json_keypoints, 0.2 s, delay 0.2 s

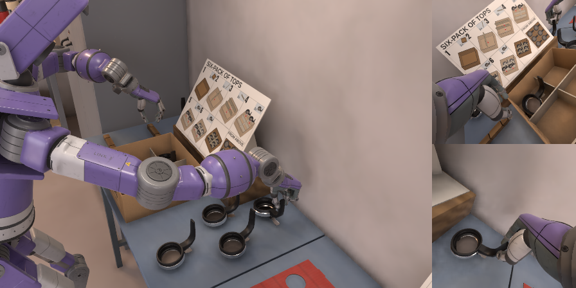R 677 -373 99, 0 0 -100, 100 2 0, 7, tips 15 31 124, 16 61 125, 6 43 71, -10 40 63. L 464 159 189, 2 -2 -100, -96 29 -3, 22, tips 15 -29 125, 21 -65 125, 4 -66 125, -12 -66 122. Base. Camera 81 -1031 859, 41 74 -54, 88 -48 0
{"right": {"points": [676.9, -372.9, 218.5, 663.3, -373.3, 98.6, 689.9, -372.9, 98.5], "thumb": [15.4, 30.6, 124.1], "index": [15.6, 61.0, 124.9], "middle": [6.5, 43.5, 70.9], "ring": [-10.1, 40.3, 62.6]}, "left": {"points": [461.7, 161.9, 309.1, 444.4, 165.7, 188.6, 484.3, 153.3, 189.7], "thumb": [15.5, -28.5, 124.6], "index": [21.3, -65.1, 125.1], "middle": [3.6, -65.6, 125.1], "ring": [-12.4, -65.9, 121.9]}, "base": [0.0, 0.0, 0.000]}

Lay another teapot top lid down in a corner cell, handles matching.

{"right": {"points": [672.3, -371.5, 306.2, 662.0, -371.8, 186.3, 682.0, -371.5, 186.2], "thumb": [16.4, 48.6, 118.1], "index": [18.4, 44.2, 119.2], "middle": [6.5, 43.5, 66.9], "ring": [-10.1, 40.4, 58.6]}, "left": {"points": [461.6, 162.0, 309.2, 444.4, 165.6, 188.7, 484.1, 153.4, 189.8], "thumb": [15.6, -28.1, 124.5], "index": [21.3, -65.2, 125.0], "middle": [3.6, -65.6, 125.0], "ring": [-12.5, -65.3, 121.5]}, "base": [0.0, 0.3, 0.000]}
